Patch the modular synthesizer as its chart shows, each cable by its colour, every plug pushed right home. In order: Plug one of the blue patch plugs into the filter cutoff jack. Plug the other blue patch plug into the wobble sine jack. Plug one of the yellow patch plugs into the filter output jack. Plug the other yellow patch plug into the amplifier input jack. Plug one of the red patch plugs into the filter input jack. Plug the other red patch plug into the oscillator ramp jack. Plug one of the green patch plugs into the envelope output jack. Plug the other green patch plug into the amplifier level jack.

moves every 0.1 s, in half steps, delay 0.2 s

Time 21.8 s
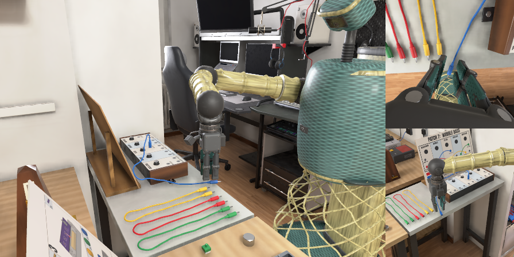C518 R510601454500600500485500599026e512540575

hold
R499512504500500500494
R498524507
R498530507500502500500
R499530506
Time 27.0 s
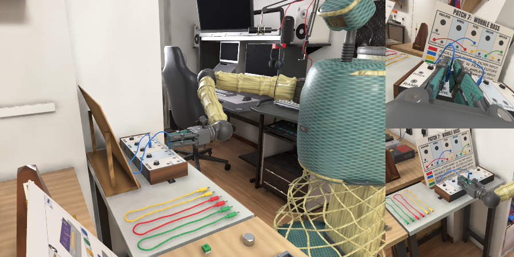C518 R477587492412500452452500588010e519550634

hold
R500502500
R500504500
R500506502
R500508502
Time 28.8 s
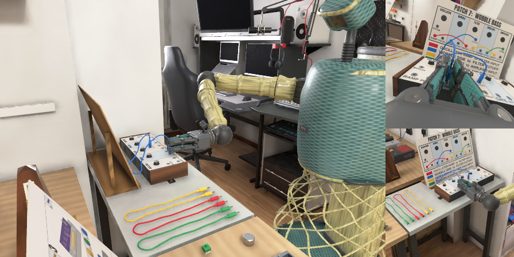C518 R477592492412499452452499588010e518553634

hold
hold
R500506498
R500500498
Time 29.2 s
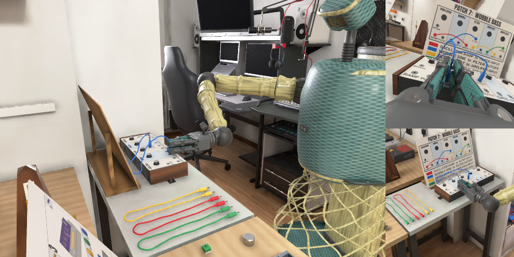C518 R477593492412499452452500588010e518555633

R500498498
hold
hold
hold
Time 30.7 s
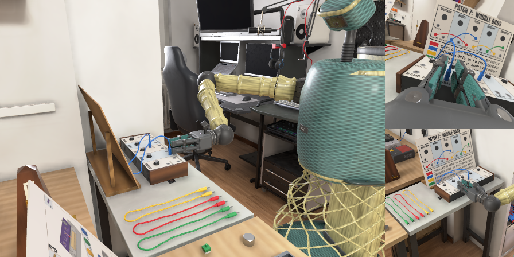C518 R479592493412500452452500588021e518553634

R549474466513500476500
R541478449516500472500
R532484443517500469500
R525488441517500469500
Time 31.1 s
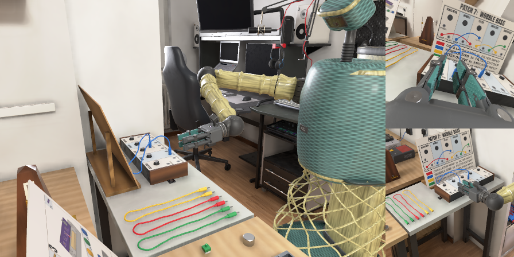C518 R490587491413514452451500587026e518545631

R520490440517500469500
R520492440519500467500
R521490442519500467500
R521492443517498467500
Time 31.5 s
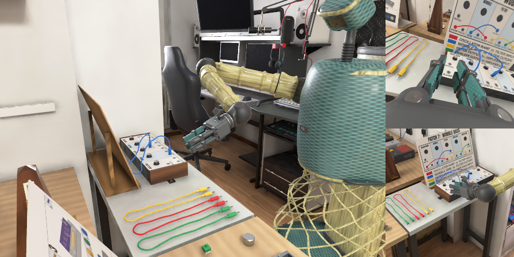C518 R495585480418536455452500587026e516533617

R521492443517498467500
R518498444517500467500
R514502447517500469500
R509512453517500469500
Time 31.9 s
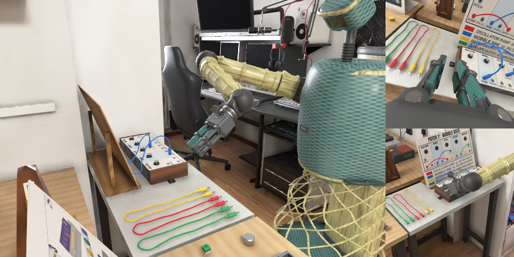C518 R501583465432563462451500587026e516524603

R504518458517500469500
R503520460517500469500
R503520460515500470500
R503522460515500470500
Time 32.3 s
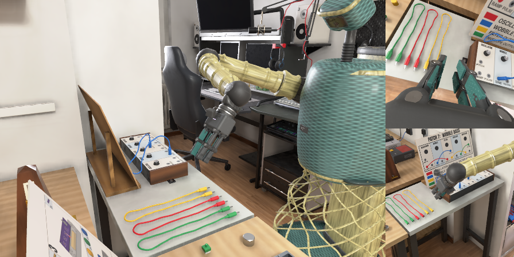C518 R503586455449581472451499587026e516522589

R501522461517500469500
R503522460517500469500
R503520460515500470500
R503520460515500470500
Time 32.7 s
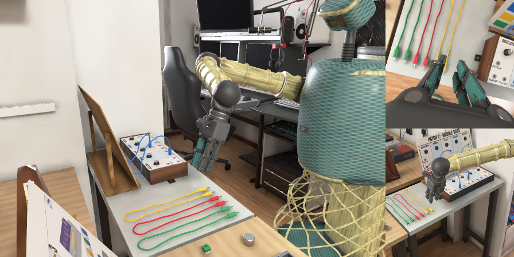C518 R503590446470594484451500587026e515526575

R503522462516500472500
R503528468513500478500
R501532479509500486500
R500528490504500493500
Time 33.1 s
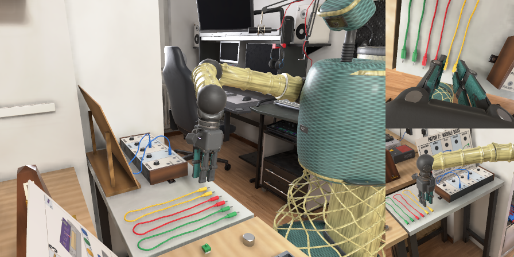C518 R504595437493600496451500587026e516533560

R501520498
R502510500
hold
hold
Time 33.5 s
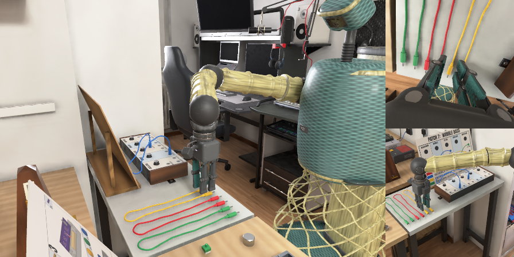C518 R504601434500600500451500587026e516537554

hold
hold
R497510505500500500494
R496524507
R496530507
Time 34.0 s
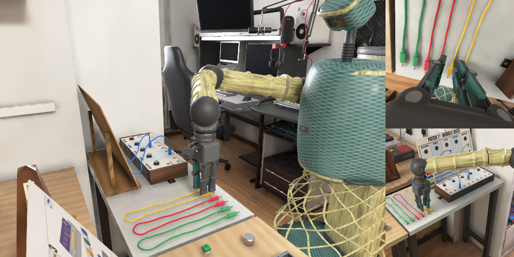C518 R505601434500600500451500587026e516537554

R497530505500502500500e495524505
R500522502
R500516502
R500506500
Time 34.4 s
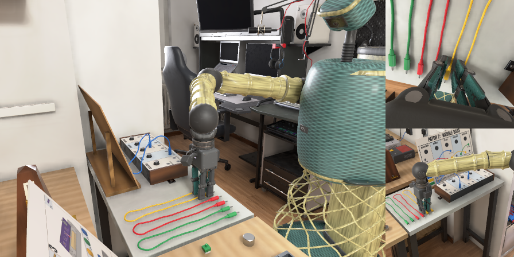C518 R504608436500600500452500587020e515541555

hold
R502502500500500500480
hold
hold
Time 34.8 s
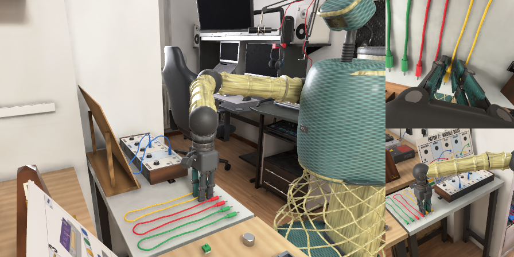C518 R504609436500600500452500588020e515542555

R500502500
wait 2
R500490500
R499476502
R497458513495500505500
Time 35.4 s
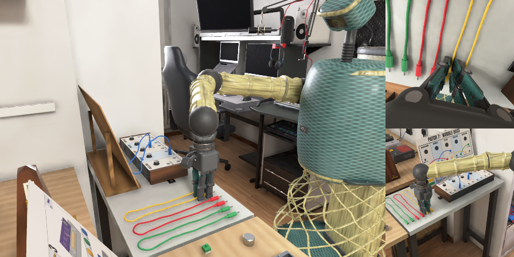C518 R504609436500600500452500588010e515542556

R494446528493500512500
R491444547489500521500
R488450561486500526500
R486452569484500528500
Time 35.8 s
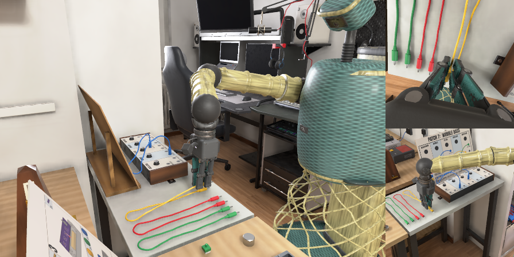C518 R502599440493600496452500588010e515537561

R484454572484500528500
R486462569485500530500e504470602
R484472572485500530500e505482599
R483484574484500528500
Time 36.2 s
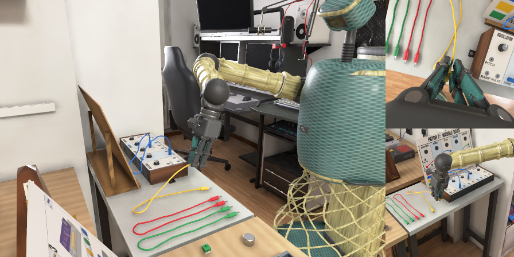C518 R499589455471594484452500587010e514526582

R483492574484500528500
R483494576485500530500
R483494576486500528500
R483496576486500528500e516520599
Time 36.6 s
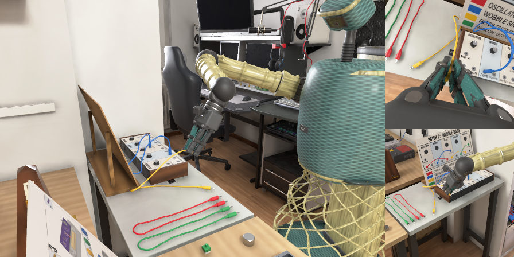C518 R495586471451583472451500587010e516523604

R483496574484500528500
R480496573484500528500
R476496572485500530500
R471496569485500530500
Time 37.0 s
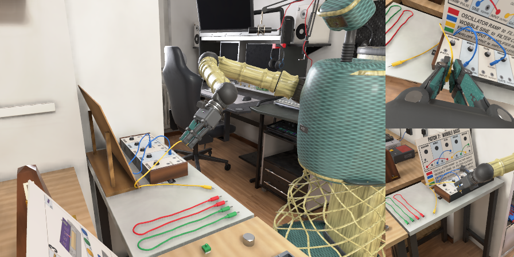C518 R491585488435566463451500587010e520527625

R464496566484500528500
R460496565484500528500
R460494563485502530500
R459496561485502530500
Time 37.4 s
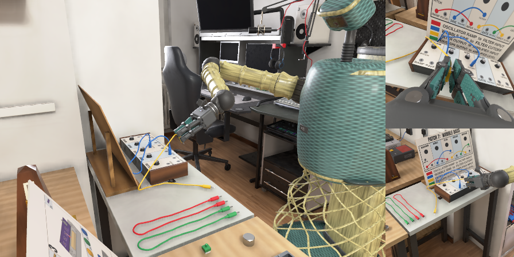C518 R484584503422546456451500587010e525535644

R456498556485500530500
R450500541483500531500
R448504523483500531500
R451514500486500526500
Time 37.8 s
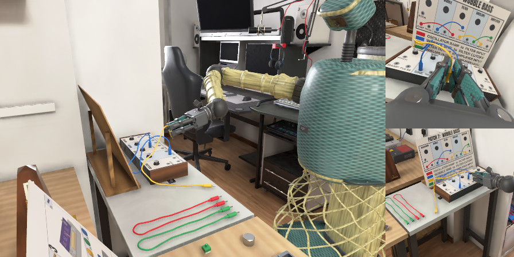C518 R475583516415522453452499587010e532547660

R459522485489500521500
R473520484493500514500
R487516491
R495508497
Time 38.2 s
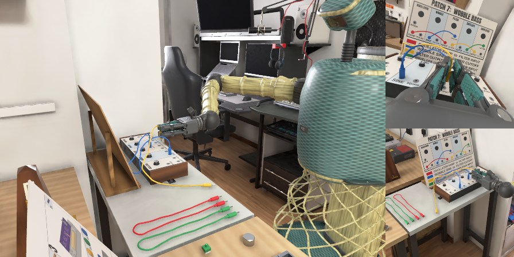C518 R465586516413503452451499587010e532560661

hold
R500500498500500500500
hold
hold
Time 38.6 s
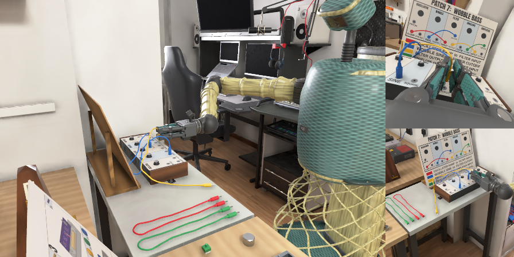C518 R464587515412501452452499588010e531563660

R500500500498500500500
hold
hold
R500500500500500502500
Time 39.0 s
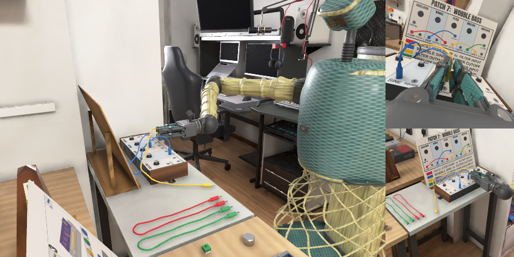C518 R464587515413500452452500587010e531563660

R500504502499500504500
R500508502497500503500
R500508502497500503500
R502508501
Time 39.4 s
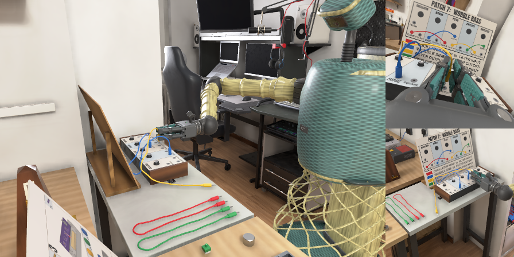C518 R464588515413498452452500587010e531564660

R502510500
R500508500
R500506498
R500504498
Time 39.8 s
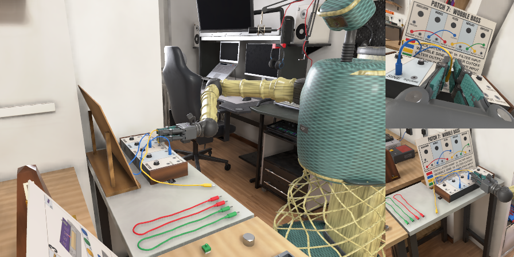C518 R464590516413497452452500587010e531566660

hold
hold
R500506498
R500512498
R500516498e500514498
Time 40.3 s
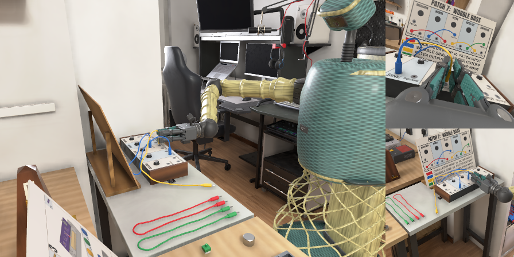C518 R464590516413497452452500588010e531567660

R500518498e500514500
R500520498e500512498
R500522498e499508496
R498522499e500506498
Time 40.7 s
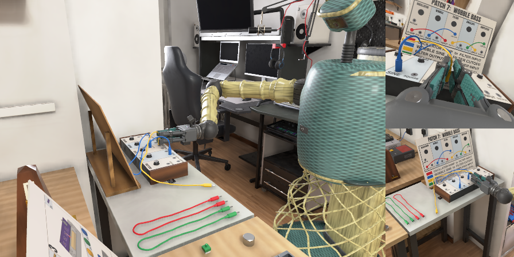C518 R464592516413496452452500588010e531569660

R500512498e500504498
R498506499
R500500498
R500498498
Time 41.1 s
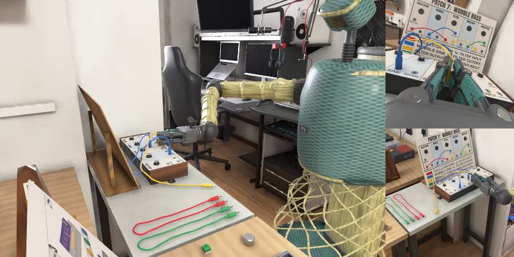C518 R464593516413496452452500588010e531569660

hold
hold
R500498498500500500510
R500498498500500500509
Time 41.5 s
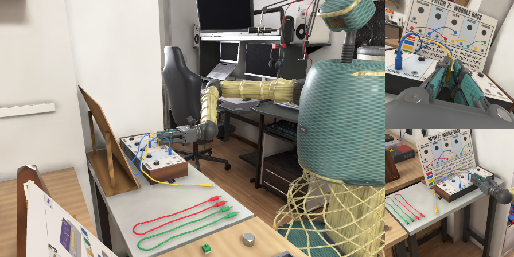C518 R464593516413497452452500588010e531569660

hold
hold
hold
hold
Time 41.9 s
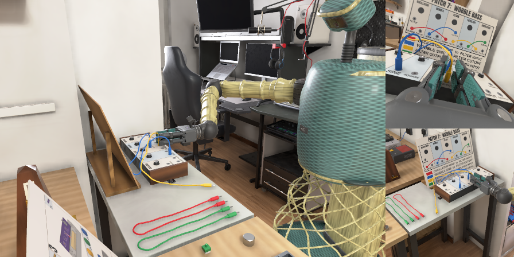C518 R464593516413497452452500588019e531568660

R510496506
R523492509500500500507
R543486506501502494500
R556478495503504487500
R561472471506506480500
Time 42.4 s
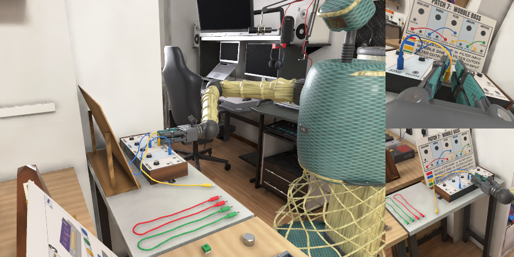C518 R465592517412497452452500588019e532568661

R560472451508508471500
R551480438508508465500
R542486434508510465500
R535492432508510465500
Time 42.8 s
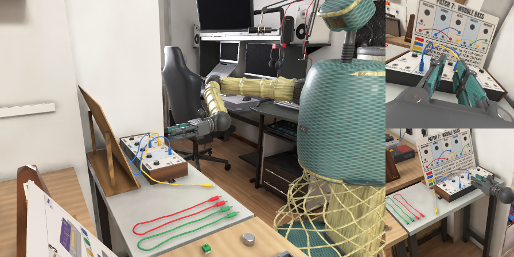C518 R477588514411509455455503589026e529560656

R531496433508510463500
R531494433508510463500e466464407
R529494433510510465500e468470411
R529494431510508465500
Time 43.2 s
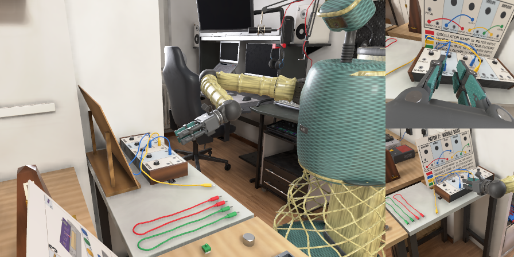C518 R487585498415537463464510593026e520550638

R529494431508508465500
R529494433508510465500
R529494431508510465500
R529496431508510465500
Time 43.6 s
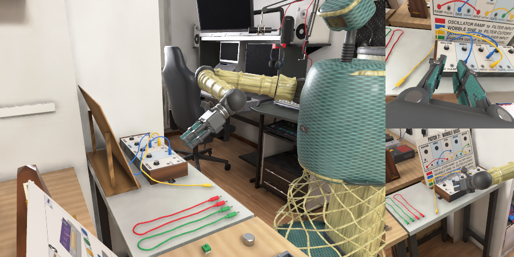C518 R493584483426561472473512596026e514544618

R527496434508510465500e489500412
R526498436508508465500
R521504442508508465500
R514514454506510466500
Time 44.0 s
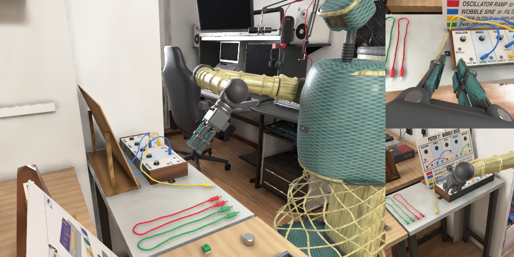C518 R499583470441578480482511598026e511541598

R508524463506510466500
R503530468508508465500
R501534471508508465500
R500534473506510466500
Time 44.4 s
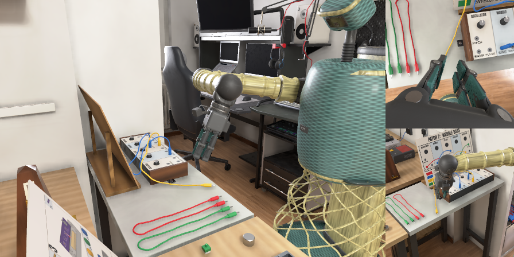C518 R503586458466593490493508599026e511544583

R500534473507510468500e501540454
R501536477506506474500e501542463
R500540484504504481500
R500532492502504491500
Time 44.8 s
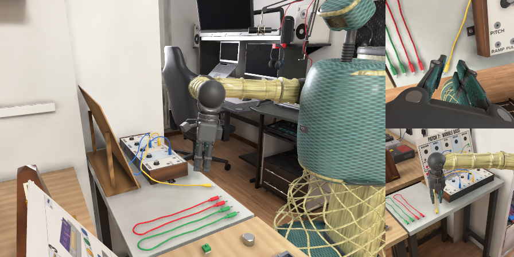C518 R503593453488599497501504600026e511552573

R502526500501502498500
R500512500
R500502500
hold
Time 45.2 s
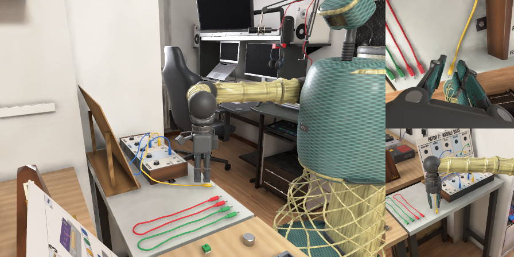C518 R503600450500600500504500600026e511557569

hold
hold
R501512506500500500494
R502522510500502500500
R500528510
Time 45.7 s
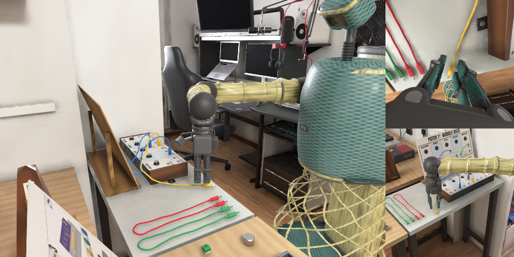C518 R503601450500600500504500600026e511557569

R499528506
R501524504
R500516502
hold
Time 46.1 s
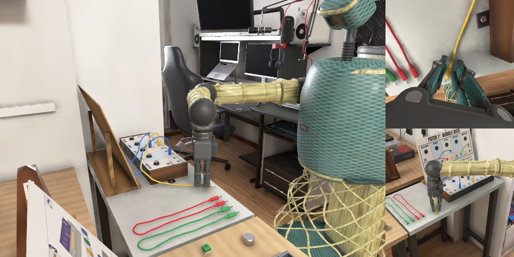C518 R504607451500600500505500600020e511560571

hold
R502502500500500500480
hold
hold
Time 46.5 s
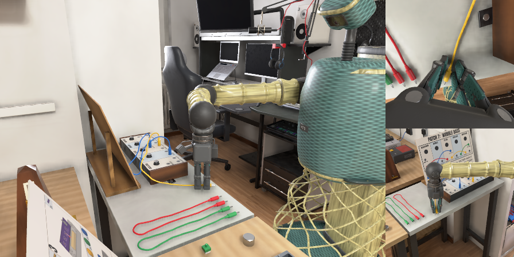C518 R504609452500600500505500600020e511561572

hold
hold
hold
hold
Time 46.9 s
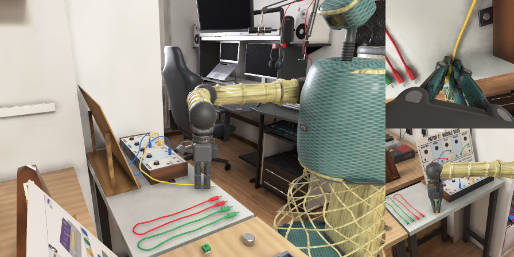C518 R504609452500600500505500600010e511561572

R500490500
R499476502
R496458511499500506500
R492450525497498513500e497470532
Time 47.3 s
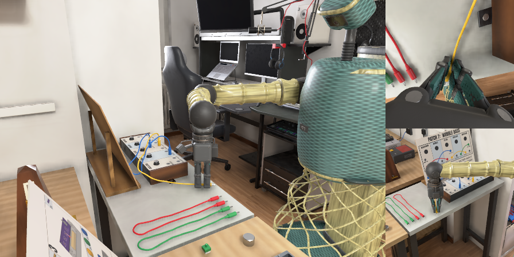C518 R504608452500600500505500600010e511561572

R486450544496494519500e496472552
R481454560495492524500
R481456566494492528500
R481460568493492530500
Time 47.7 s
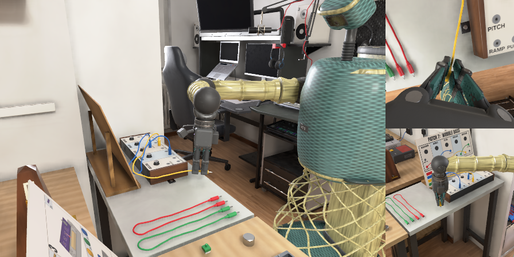C518 R502599457491600498503502600010e510555578

R479462569493490530500
R478468571494490528500e509480590
R476476573494492528500e512492592
R475486578495492530500e516496593
